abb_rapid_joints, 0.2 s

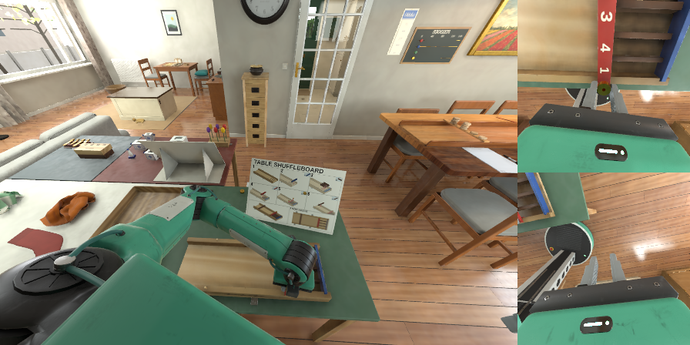R joints 62 79 -50 135 95 -102 31, 384 -358 340, 0 1 -100, 40 -92 -1, 24. L joints 55 24 -92 123 -125 94 113, 340 27 88, -1 0 -100, 25 -97 -1, 25. Torso joints 739. Base. Head 26 40. Camera 131 35 739, 69 33 -65, 43 -90 0
T_ROB_R: MoveAbsJ [62.4,79.3,-50.2,135.1,95.5,-102.0,31.3], vmax, fine, tool0;
T_ROB_R: g_MoveTo 23.9;
T_ROB_L: MoveAbsJ [55.3,24.3,-92.2,123.1,-125.1,93.6,112.7], vmax, fine, tool0;
T_ROB_L: g_MoveTo 24.7;
Set_torso [738.9];
Set_base [0.0,0.0,0.0];
Set_head [25.7,40.2];

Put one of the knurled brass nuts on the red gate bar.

T_ROB_L: MoveAbsJ [55.1,24.3,-92.3,122.8,-125.4,93.4,112.5], vmax, fine, tool0;
T_ROB_L: g_MoveTo 0.0;
Set_head [25.6,40.1];
